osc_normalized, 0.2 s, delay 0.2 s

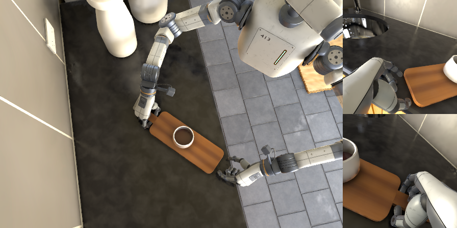R 491 -239 -2, 0 31 -95, 100 -2 -1, 16, tips 16 25 107, 19 67 108, 6 45 63, -10 42 56, -22 42 51. L 494 103 31, -3 -71 -70, -100 3 1, 35, tips 15 -14 125, 21 -82 126, 5 -45 103, -11 -40 97, -19 -36 83. Camera 698 -15 1109, -23 -15 -96, -55 83 0

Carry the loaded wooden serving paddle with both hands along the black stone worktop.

[-0.002, -0.003, 0.024, 0.000, 0.000, 0.000, 0.17, -0.006, -0.075, 0.057, -0.016, 0.117, 0.072, 0.000, -0.005, 0.040, 0.001, -0.005, 0.031, -0.002, -0.006, 0.022, -0.019, 0.049, 0.149, 0.000, 0.000, 0.000, -1.00, -0.002, 0.010, -0.006, 0.000, -0.016, -0.003, -0.001, -0.015, -0.005, 0.004, -0.037, -0.008, 0.009, 0.001, 0.001]
